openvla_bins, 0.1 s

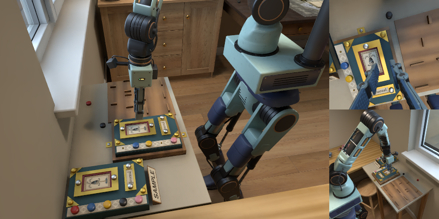R -86 2 833, -9 77 63, -19 -63 75, 29. Base. Camera 632, 0 -76 -65

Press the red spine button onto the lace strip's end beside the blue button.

112 121 136 126 122 135 61 128 128 128
